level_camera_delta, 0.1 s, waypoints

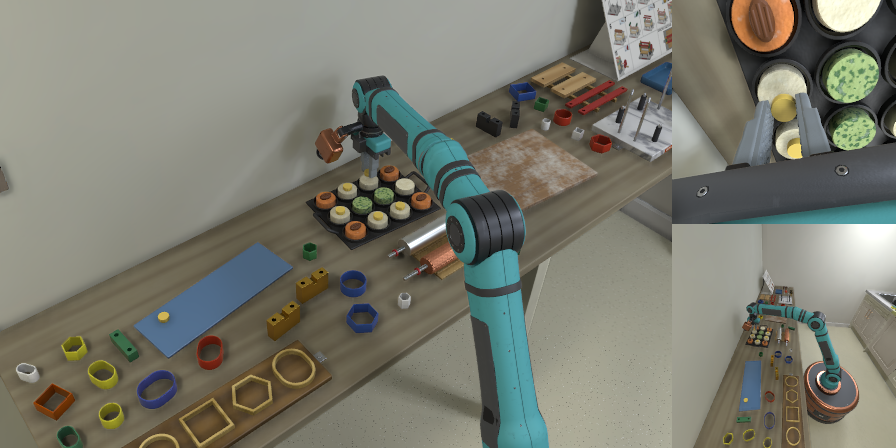R 90 1119 1449, 0 100 -1, 55 0 -84, 22. Camera 1181, 0 67 74, 100 0 0

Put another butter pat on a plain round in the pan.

R503504502500501500499
